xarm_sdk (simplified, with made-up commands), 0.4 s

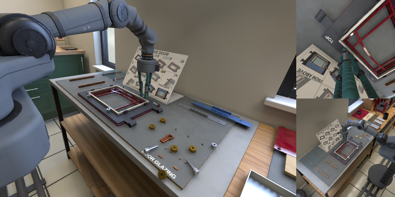R 668 188 55, 0 0 -100, -100 1 0, 25. Base. Camera 125 -335 385, 67 61 -43, 70 -72 7
arm.set_servo_cartesian([668.4, 188.3, 55.0, -179.8, 0.0, -90.4])
arm.set_gripper_position(165)
base.move(0.0, 0.0, 0.0)

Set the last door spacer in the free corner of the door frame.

arm.set_servo_cartesian([659.3, 129.3, 89.3, -179.7, 0.0, -90.4])
arm.set_gripper_position(198)
base.move(0.0, 0.2, 0.0)
